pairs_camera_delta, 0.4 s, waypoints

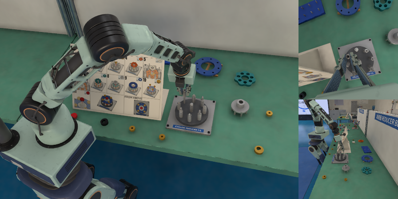R 148 -37 1255, 16 42 90, 96 15 -24, 15. Base. Camera 1024, -8 -67 -74

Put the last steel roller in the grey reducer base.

position x=+1 y=+2 z=+2 grip=-14 | base forward=+0 left=+0 turn_left=+0.0
